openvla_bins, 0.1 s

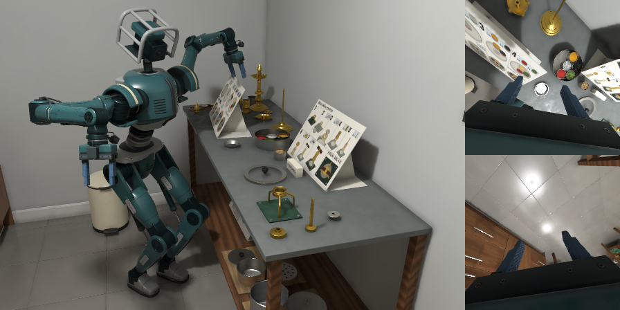R -430 86 1364, 2 100 7, 99 -1 -17, 76. L 32 -408 2154, 27 86 44, 61 20 -77, 76. Base. Camera 1621, 0 -92 -40

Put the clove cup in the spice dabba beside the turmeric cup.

128 128 128 128 128 128 176 128 128 128 128 128 128 176 115 142 129
